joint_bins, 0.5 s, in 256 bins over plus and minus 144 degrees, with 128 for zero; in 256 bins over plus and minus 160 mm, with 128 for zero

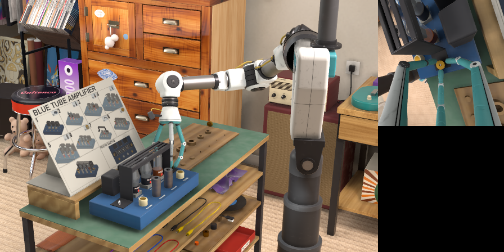R joints 32 53 -39 96 -98 84 -78, 458 -188 75, -6 42 -91, 24 -88 -42, 28, tips 0 -20 199, 18 10 200, -18 10 200. Torso joints 488. Base. Camera 149 1747 992, 12 -92 -37, -99 -13 1

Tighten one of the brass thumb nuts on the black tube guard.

128 128 128 128 128 128 129 11 128 129 127 123 125 127 133 125 127 128 128 128 128
